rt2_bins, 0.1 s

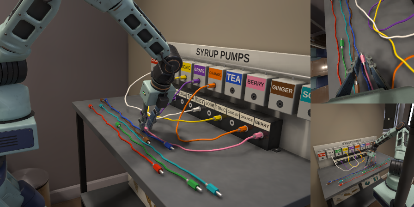R 462 -62 893, -1 49 -87, 100 1 0, 21. Base. Camera 47 -869 1221, 47 84 -27, 88 -48 2

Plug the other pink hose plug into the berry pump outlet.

0 131 128 128 128 128 128 217 128 128 128
